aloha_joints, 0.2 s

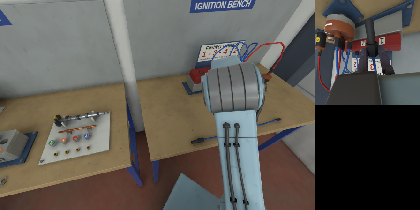R joints -53 40 -40 92 35 22 142, 661 277 161, 63 12 -77, -39 90 -18, 22. Torso joints 487. Base. Camera 4 228 631, 54 36 -76, 56 -83 0
[-0.928, 0.696, -0.691, 1.614, 0.612, 0.379, 2.483, 0.31, 0.487, 0.000, 0.000, 0.000]

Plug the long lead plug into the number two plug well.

[-0.816, 0.712, -0.556, 1.530, 0.780, 0.137, 2.495, 0.00, 0.487, 0.000, 0.000, 0.000]
